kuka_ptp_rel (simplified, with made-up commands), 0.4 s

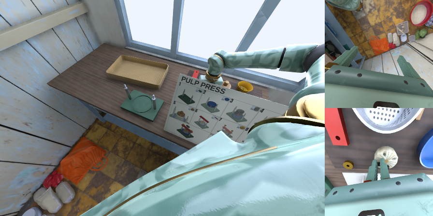R joints 86 78 -103 101 -115 81 34, 392 -442 51, -12 7 -99, -58 -82 1, 9. L joints 104 3 70 104 29 137 18, 326 554 330, 0 0 -100, 0 100 0, 110. Torso joints 277. Base. Head -28 58. Camera 152 -32 557, 47 -25 -85, -47 -88 0

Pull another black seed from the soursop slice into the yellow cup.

R: PTP_REL {A1 -0.87, A2 2.63, A3 0.02, A4 5.83, A5 -6.68, A6 -4.57, A7 7.65}
R: GRIP(8.4)
